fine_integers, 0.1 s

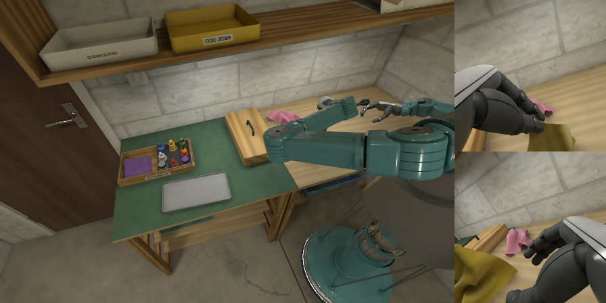R 461 -170 937, -16 93 -34, 99 17 0, 50, tips 15 15 124, 21 79 125, 4 79 126. L 474 79 1013, 22 -41 -89, -97 -16 -17, 0, tips 14 -42 125, 22 -50 126, 3 -50 126. Base. Camera -122 677 1609, 65 -14 -75, -27 -96 -6
46067,-16977,93665,-13102,-15598,-9223,4961,1488,1451,12443,2113,7891,12535,421,7934,12558,47355,7870,101267,21718,-19191,6711,0,1364,-4248,12542,2177,-5026,12567,279,-5004,12579,0,0,0

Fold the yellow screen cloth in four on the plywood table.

46074,-16995,93656,-13104,-15601,-9225,4986,1500,1425,12443,2111,7911,12536,424,7941,12554,47444,6426,103820,20606,-18854,6877,0,1763,-6997,11407,1926,-3154,11708,468,-4015,12046,1,23,1
